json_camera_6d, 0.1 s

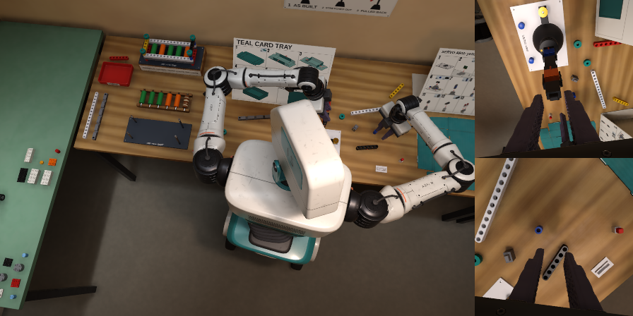R 606 -105 1496, 4 31 95, 45 84 -29, 32. L 335 -167 1339, 44 32 84, 15 -95 28, 34. Base. Camera 1524, -4 -30 -95
{"right": {"position": [0.606, -0.105, 1.496], "rotation": [0.891, -0.443, 0.102, 0.453, 0.842, -0.293], "gripper": 0.032}, "left": {"position": [0.335, -0.167, 1.339], "rotation": [-0.886, -0.001, 0.464, 0.149, -0.948, 0.282], "gripper": 0.034}, "base": [0.000, 0.000, 0.000]}

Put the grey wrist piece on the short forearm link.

{"right": {"position": [0.569, -0.125, 1.531], "rotation": [0.800, -0.581, 0.151, 0.599, 0.754, -0.271], "gripper": 0.028}, "left": {"position": [0.322, -0.180, 1.320], "rotation": [-0.895, -0.009, 0.447, 0.149, -0.949, 0.279], "gripper": 0.034}, "base": [0.000, 0.000, 0.000]}
